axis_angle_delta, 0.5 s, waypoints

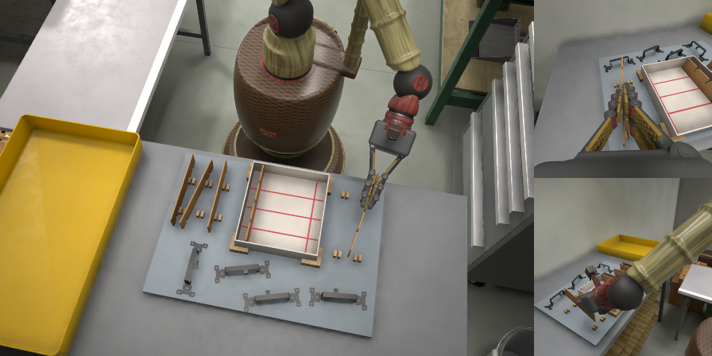R 513 364 948, 81 -2 -59, -3 -100 0, 2. Base. Camera 1030 311 1935, -44 -16 -88, -36 93 0

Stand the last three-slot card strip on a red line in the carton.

position: 1.9 -11.4 0.4; rotation: -0.05 0.22 0.97 11.5; gripper: 0.0
base: 0.0 0.0 0.0
